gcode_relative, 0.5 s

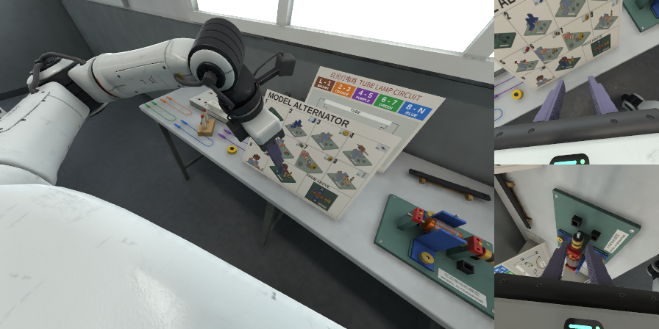R 458 -515 111, 48 51 -72, -88 25 -41, 38. L 432 100 239, 36 -25 -90, -57 -82 0, 49. Base. Head 25 50. Camera 140 32 544, 58 27 -77, 42 -91 0

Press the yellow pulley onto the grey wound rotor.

T1 G91 G1 X-0.4 Y0.5 Z46.1
T2 G91 G1 X44.5 Y84.6 Z-50.8 A-5.5 B-8.2 C2.6 S60.3
